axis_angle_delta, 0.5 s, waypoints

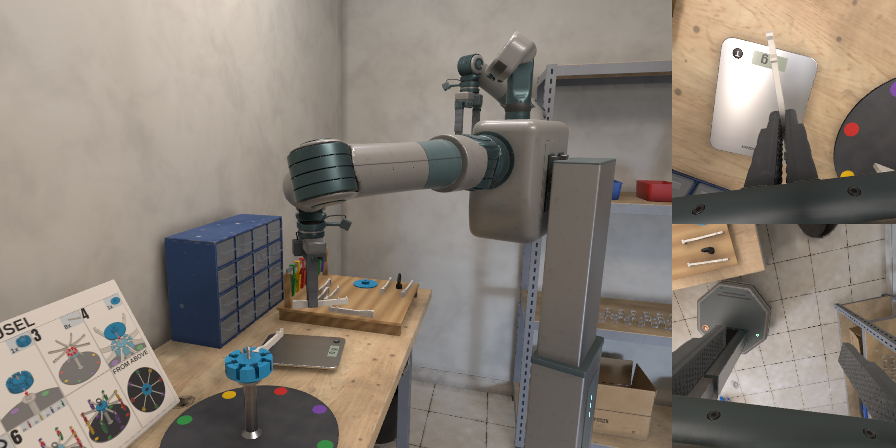R 337 -352 548, 0 0 -100, 0 -100 0, 128. L 379 433 166, 0 0 -100, -80 61 -1, 5. Base. Camera -336 1221 571, 62 -76 -19, -78 -63 0

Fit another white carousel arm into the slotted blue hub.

right position: 0.0 0.0 0.0; rotation: -0.96 -0.26 -0.01 0.1
left position: -10.1 18.0 3.6; rotation: 0.01 0.01 1.00 12.9; gripper: 0.0
base: 0.0 0.0 0.0
